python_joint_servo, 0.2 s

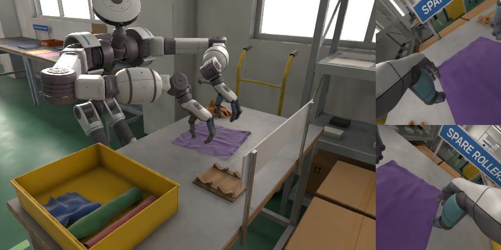R joints 119 44 -95 110 53 -68 68, 770 -94 918, 0 0 -100, 99 12 0, 50, tips 21 23 153, 30 93 155, 6 93 155. L joints 121 51 -97 116 51 -73 77, 743 162 920, 0 0 -100, -100 -7 0, 50, tips 22 -23 153, 30 -93 155, 6 -93 154. Torso joints 394. Base. Camera 1386 -961 1465, -56 71 -42, 78 62 1
right.servo_j([2.079, 0.763, -1.660, 1.921, 0.927, -1.191, 1.188])
right.gripper.move(0.050)
right.move_thumb(0.021, 0.023, 0.153)
right.move_index(0.030, 0.093, 0.155)
right.move_middle(0.006, 0.093, 0.155)
left.servo_j([2.112, 0.884, -1.701, 2.024, 0.892, -1.266, 1.353])
left.gripper.move(0.050)
left.move_thumb(0.022, -0.023, 0.153)
left.move_index(0.030, -0.093, 0.155)
left.move_middle(0.006, -0.093, 0.154)
torso.move(0.394)
base.move(0.000, 0.000, 0.000)

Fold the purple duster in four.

right.servo_j([2.038, 0.748, -1.667, 1.916, 0.879, -1.184, 1.218])
left.servo_j([2.069, 0.853, -1.709, 2.023, 0.841, -1.300, 1.428])
